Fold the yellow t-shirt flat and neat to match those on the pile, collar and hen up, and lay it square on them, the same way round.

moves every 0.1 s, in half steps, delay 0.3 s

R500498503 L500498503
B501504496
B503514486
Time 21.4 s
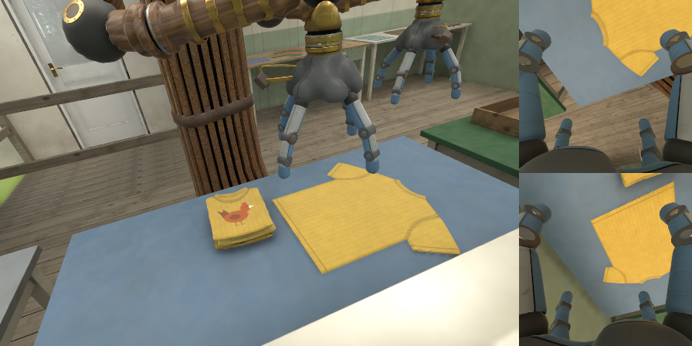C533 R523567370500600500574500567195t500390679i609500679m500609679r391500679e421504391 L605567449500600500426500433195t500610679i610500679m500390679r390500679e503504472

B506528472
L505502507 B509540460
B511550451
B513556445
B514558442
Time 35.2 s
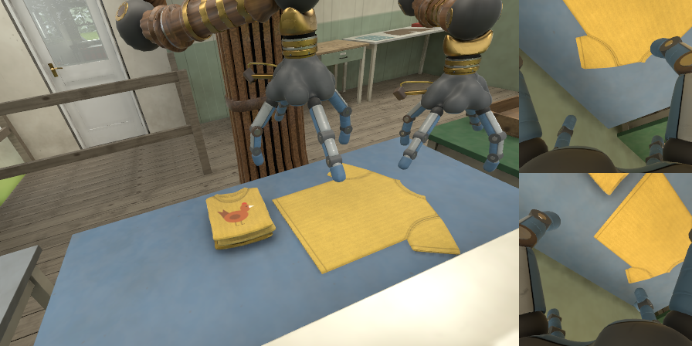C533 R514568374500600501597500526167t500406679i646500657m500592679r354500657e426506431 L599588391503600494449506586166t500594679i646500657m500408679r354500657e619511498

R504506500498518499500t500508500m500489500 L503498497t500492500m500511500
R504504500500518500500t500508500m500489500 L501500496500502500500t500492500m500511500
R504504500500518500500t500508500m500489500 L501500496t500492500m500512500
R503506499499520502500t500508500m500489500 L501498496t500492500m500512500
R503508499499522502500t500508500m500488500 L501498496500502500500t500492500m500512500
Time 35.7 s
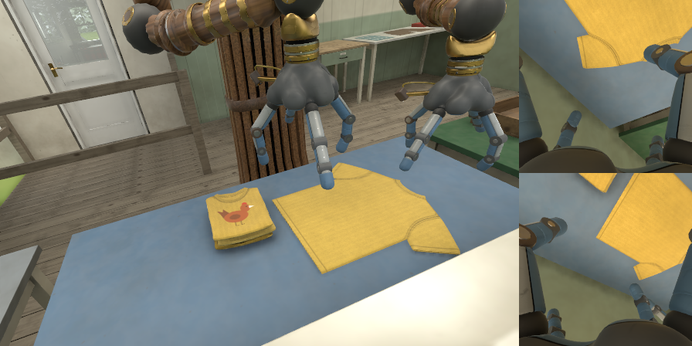C533 R515570373500600501600500510139t500417679i646500657m500576679r354500657e429508433 L600589390502600494450506587139t500583679i646500657m500424679r354500657e619510496

R503506499498522499500t500508500m500488500 L502500494t500492500m500512500
R504506501498522499500t500508500m500488500 L502500494t500492500m500512500
R504506500500522500500t500511500m500487500 L501498496502502501500t500489500m500512500
R505506498500522500500t500512500m500487500 L501500496t500488500m500513500
R504508500500522500500t500512500m500487500 L502500494500502500500t500488500m500513500
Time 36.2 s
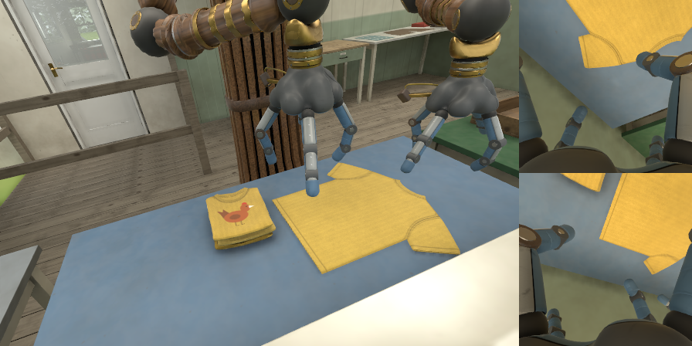C533 R516572372500600500600500491113t500428679i646500657m500560679r354500657e431510434 L600589388502600495451506587112t500572679i646500657m500440679r354500657e619508494

R504508500500524500500t500513500m500487500 L500500494t500487500m500513500
R503508499498524499500t500513499m500487499 L502498494500502500500t500487500m500513500
R503508499498524499500t500513499m500487499e511500498 L502498494t500487500m500513500
R504508500500524500500t500513500m500494500 L502498494500502500500t500487500m500506500
R505506498500526500500t500512500m500495500 L502500494t500487499m500505499
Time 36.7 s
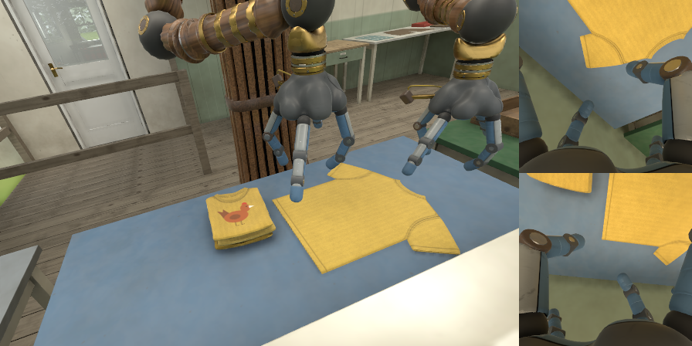C533 R517575371500600500594500467071t500449679i646500657m500539679r354500657e435513436 L601589385502600496453505588070t500551679i646500657m500461679r354500657e619507491

R505508498500526500500t500511500m500497500 L502502494500502500500t500487499
R504508500500524500500t500504498i499500501m500492497r501500501 L502500494t500495498i499500501m500510496r501500501
R504508500497526501500t500501500m500499500r500500501 L502498494500502500500t500501500i501500500m500501500r501500500
R503508497497526501500t500504500 L502498494t500498501r500500499
R503508497500526500500t500509497i497500502m500488495r502500502 L500498494502502501500t500489497i497500503m500511495r503500502
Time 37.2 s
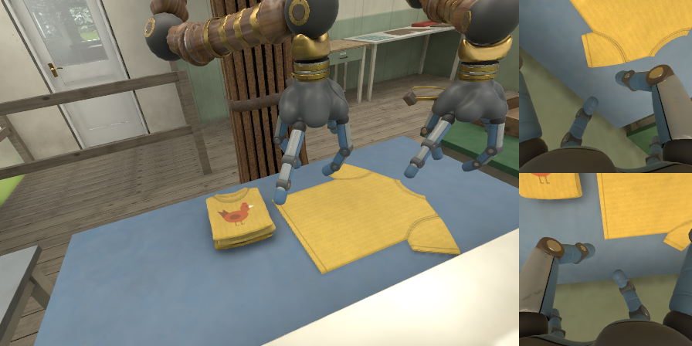C533 R518577370500600501585500447045t500466679i646500657m500531679r354500657e438514437 L601590383502600496455504589044t500533678i646500657m500469679r354500657e618505489

R504508500500526500500t500500501i499500500m500501500r501500500 L501500492t500500501i498500502m500499501r499500500
R504508500498526499500t500499501i501500499m500501501r499500499 L503500492500502500500t500500501i500500499m500497501
R505508498498526499500t500506498i499500502m500493497r501500500 L502500494500504500500t500503502r499500499
R504508500500524500500t500501500i502500499m500504501r496500497 L501500496i502500498
R504508500500524500500t500500501r495500496 L502498494i503500497r500500499
